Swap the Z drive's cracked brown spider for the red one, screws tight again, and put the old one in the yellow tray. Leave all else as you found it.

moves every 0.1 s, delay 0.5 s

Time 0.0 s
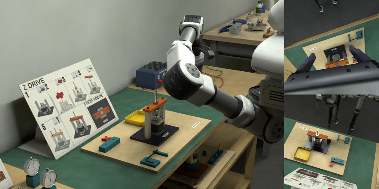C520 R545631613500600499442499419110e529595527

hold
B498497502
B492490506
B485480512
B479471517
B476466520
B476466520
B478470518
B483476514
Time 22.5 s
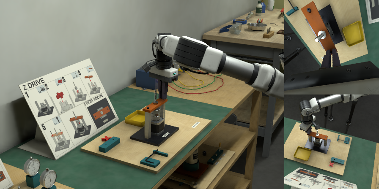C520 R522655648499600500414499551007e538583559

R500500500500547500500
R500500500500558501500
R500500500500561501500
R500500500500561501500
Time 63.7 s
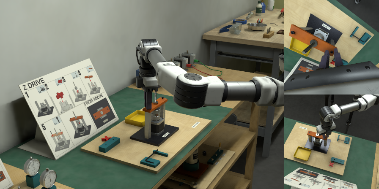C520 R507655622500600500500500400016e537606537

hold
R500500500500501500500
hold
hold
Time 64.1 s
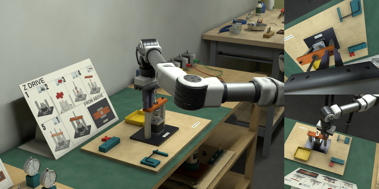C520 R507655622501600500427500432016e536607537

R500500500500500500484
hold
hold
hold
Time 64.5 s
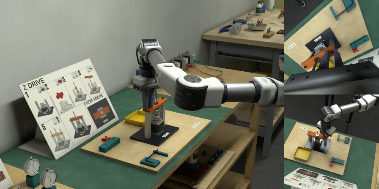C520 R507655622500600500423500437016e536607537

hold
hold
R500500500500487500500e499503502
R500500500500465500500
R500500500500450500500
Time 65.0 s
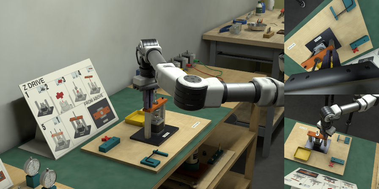C520 R507655622500600500423500437007e536607537

R500500500500445499500
R500500500500444499500
R500500500500444499500
R500500500501444500500
R500500500501444500500
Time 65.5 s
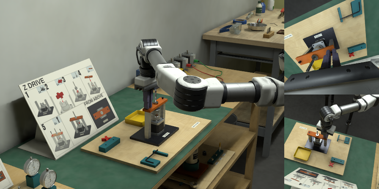C520 R507655622500600500456500410007e536608537

R500500500500444499500
R500500500500444499500
R500500500500444500500e500499501
R500500500500445500500
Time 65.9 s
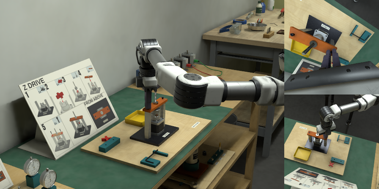C520 R507655622500600500537500407007e537606537

R500500500501445499500
R500500500501444500500
R500500500500444500500
R500500500500444499500
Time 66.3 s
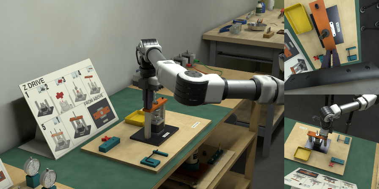C520 R507655622500600499597500474007e537604537

R500500500500444499500
R500500500500444500500
R500500500500444500500
R500500500500444500500e501496499
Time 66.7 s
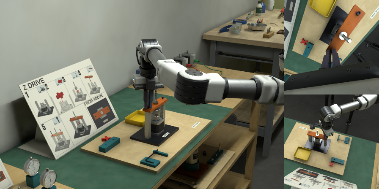C520 R507655622500600500585500553007e537602537

R500500500500444499500
R500500500501444499500
R500500500501444500500
R501500500500444500500
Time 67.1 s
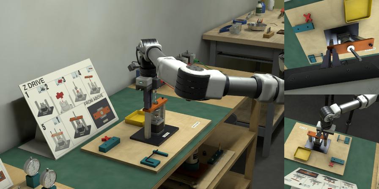C520 R507655622500600500528500596007e537599537

R500500500500457499510
R500500500500479499509
R500500500500494500500
hold
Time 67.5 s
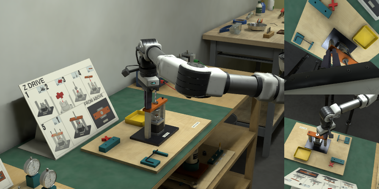C520 R507655622500600500448500586007e538596537

hold
hold
hold
hold
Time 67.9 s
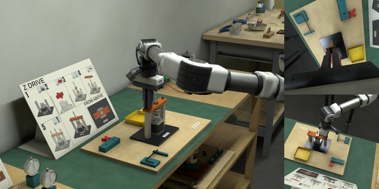C520 R507655622500600500419500559009e538594537

R506499510500494500532
R512498521500489500500
R515498525500492500500
R514498523
R511498518
R507499514
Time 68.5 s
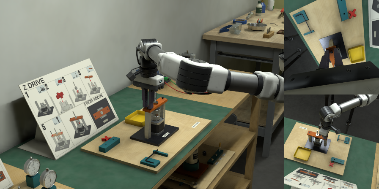C520 R508654623500600500417500556016e538594538

R504500508
hold
hold
hold
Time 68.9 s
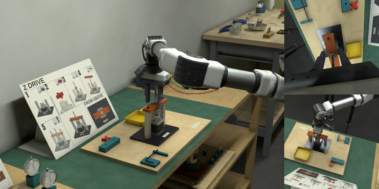C520 R513654633500600500414500550048e537593545

R500505500
R500510499
R500510499
R499508500
hold
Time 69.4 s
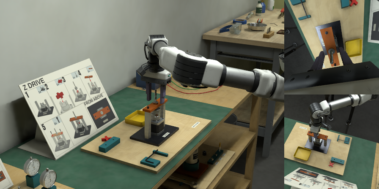C520 R514654635500600500414500550048e536592547

R500502500
Re499504500
R500500500500500500460
R500500500500500500460
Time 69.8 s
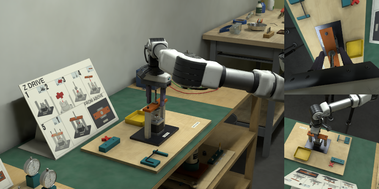C520 R514657635500600500414500550048e536594547

R500500500500500500460
hold
hold
R500500500500500500465
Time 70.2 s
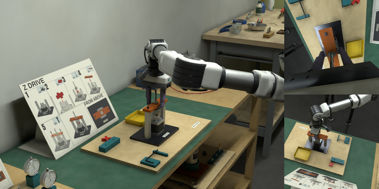C520 R514658635500600500414500550048e536595547

hold
hold
R500497500
R500494500
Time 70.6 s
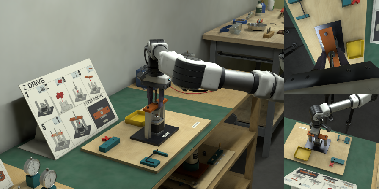C520 R514658635500600500414500550033e536595547

R500493500
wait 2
R500500500
hold
R500495500
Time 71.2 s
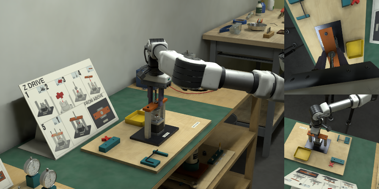C520 R514656635500600500414500550033e536595547

R500486500
R500475500
R500467500
R500465500
R501467499
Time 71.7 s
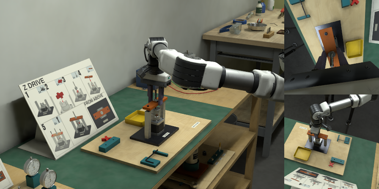C520 R514656635500600500414500550033e536594547

R506474497
R513484492
R519497488
R524510486
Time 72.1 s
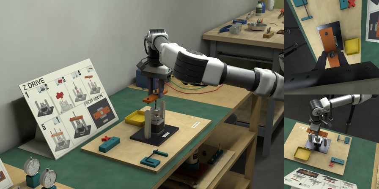C520 R514644635500600500414500550033e538588547

R526523485
R528533484e501514480
R527540485
R524544486
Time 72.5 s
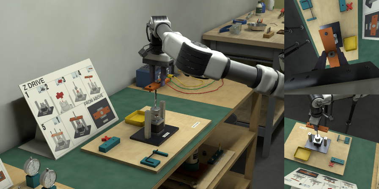C520 R518635632500600500414500550033e540584544

R519547488
R515549491
R512549493
R509546495
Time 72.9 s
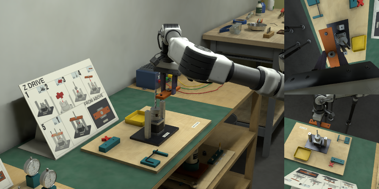C520 R529646626499600500414499550033e540588535

R505538497e496523502
R502529499e497518501
R501518500
R500507500
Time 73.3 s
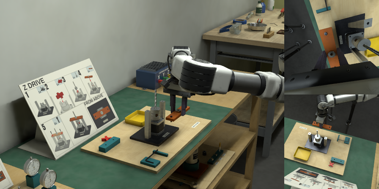C520 R537667621500600500414500550033e540597532

hold
hold
hold
hold
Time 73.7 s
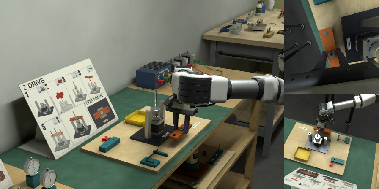C520 R539682620500600500414500550033e538604532

R499500500
hold
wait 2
R500506500
R500512500
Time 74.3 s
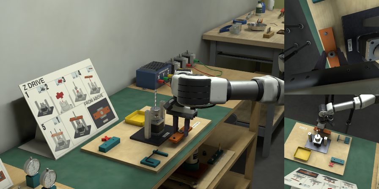C520 R539683620500600500414500550033e538604532

R500513500
R500510500
R500507500
R500505500500500500515
R500503500
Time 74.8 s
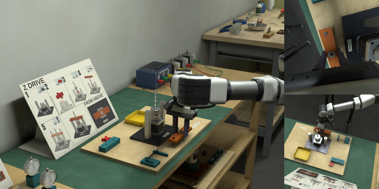C520 R539684620500600500414500550033e538605532

hold
hold
hold
hold
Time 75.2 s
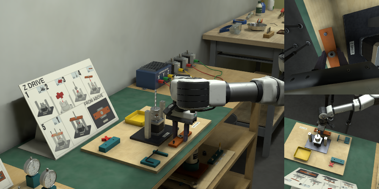C520 R539689620500600500414500550033e538607533

R500497500
R500482500
R499464500500500500478
R497451501
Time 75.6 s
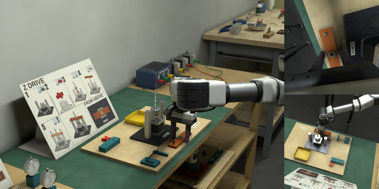C520 R539689620500600500414500550048e538607533

R495447502
R492446505
R489446507
R484448510e502480510
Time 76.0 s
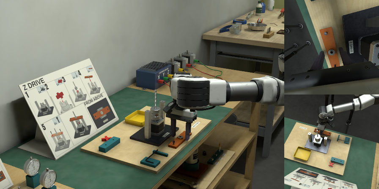C520 R538681620500600500414500550048e538603532

R479450512e500484514
R473456516
R469462518
R467475519
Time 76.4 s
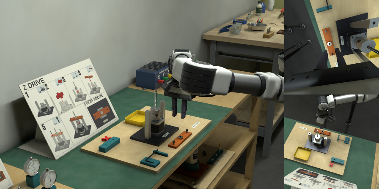C520 R535658622500600500414500550026e541591532

R469488518
R477503513
R485511508
R493510504
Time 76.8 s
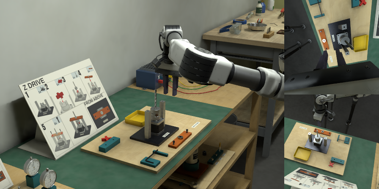C520 R525639628500600500414500550026e540585539

hold
hold
hold
hold
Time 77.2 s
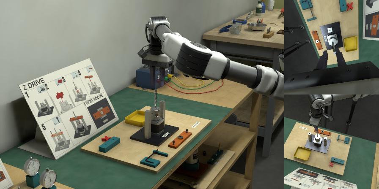C520 R515638634501600500414501550026e538586547

R500512500
R501524500
R501527500
R500523500
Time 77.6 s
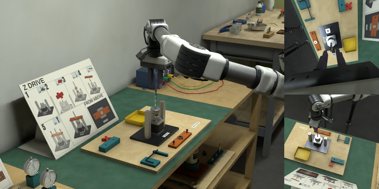C520 R514639635500600500414500550026e538586548

R500517500
R500513500
hold
R500502500
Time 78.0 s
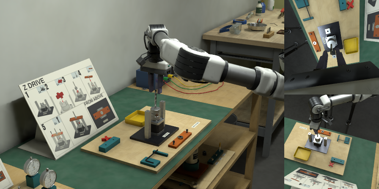C520 R514647635500600500414500550026e537590547

hold
R500500500500500500474
hold
hold
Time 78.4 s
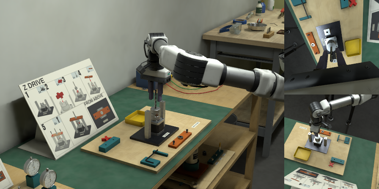C520 R514652635500600500414500550026e537592547

hold
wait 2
R500496500
R500488500
R498482500
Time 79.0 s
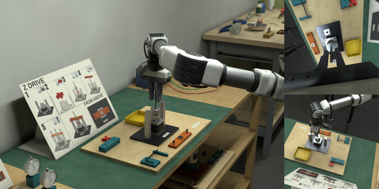C520 R514652635500600500414500550008e537592547

R494479501
R486485503
R478495505
R470507506
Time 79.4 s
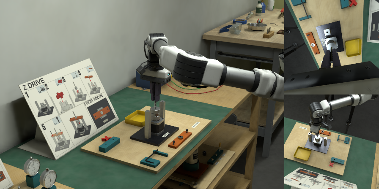C520 R514651635500600500414500550007e537591547

R464517507
R462526507
R463533507
R467536506
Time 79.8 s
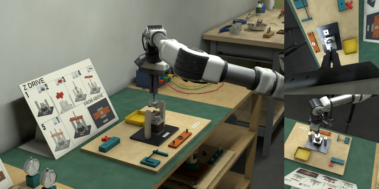C520 R510644635500600500414500550007e537589550

R473536505
R481533504
R490526503
R496516501
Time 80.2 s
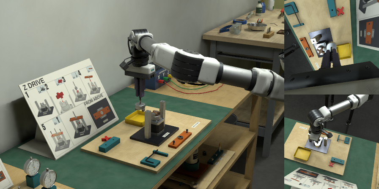C520 R495653638501600500414501550007e535596558

R499507500
hold
hold
hold
